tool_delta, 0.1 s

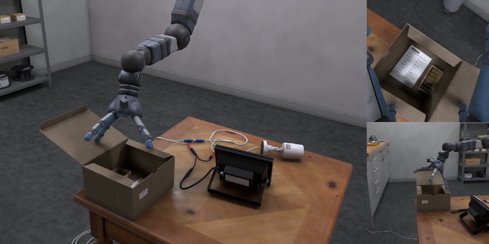R -158 520 881, -10 86 -51, -75 27 60, 150, tips 0 -112 127, 115 0 129, 0 114 129, -116 -2 127. Camera 678, 2 44 90, 100 -4 0

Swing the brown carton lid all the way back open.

R497509503505502502500t500499499i499500500m500500500r506506505
